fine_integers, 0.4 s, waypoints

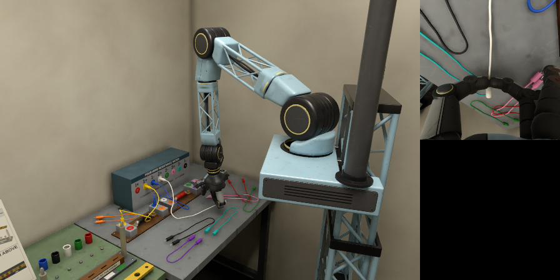R 428 -314 38, -8 -14 -99, 60 -80 6, 0, tips 0 -13 158, 30 114 166, 0 8 160, -30 114 166. Base. Camera 78 1042 832, 26 -91 -32, -96 -28 1
42766,-31403,3810,28776,9518,-1844,0,0,-1264,15800,3034,11401,16570,0,779,16047,-3034,11413,16560,0,0,0

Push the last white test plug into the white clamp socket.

44065,-31199,7366,29373,8819,-1165,0,0,-312,15248,3034,11072,16797,0,-721,15146,-3034,11137,16733,6,0,0
